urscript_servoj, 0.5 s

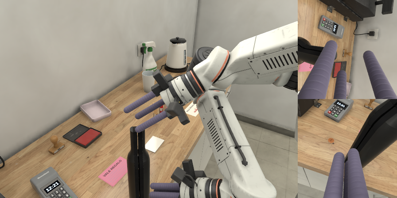R joints 100 6 69 95 -5 138 8, 672 -22 152, 69 -56 -46, 6 -59 81, 9. L joints 149 -4 45 97 -85 -41 17, 702 -117 335, 81 -16 -56, 55 -11 83, 49. Torso joints 795. Camera 787 349 680, -21 -83 -52, -97 25 0
servoj([1.7472, 0.1027, 1.2014, 1.6527, -0.0787, 2.4121, 0.1362]) # right
rq_move(235) # right
servoj([2.6021, -0.0643, 0.7784, 1.7004, -1.4850, -0.7174, 0.3049]) # left
rq_move(147) # left
set_torso([0.795])

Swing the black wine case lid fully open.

servoj([1.7492, 0.1031, 1.2015, 1.6542, -0.0780, 2.4136, 0.1356]) # right
rq_move(255) # right
servoj([2.5632, -0.0787, 0.7584, 1.7004, -1.5762, -0.6936, 0.3681]) # left
rq_move(161) # left
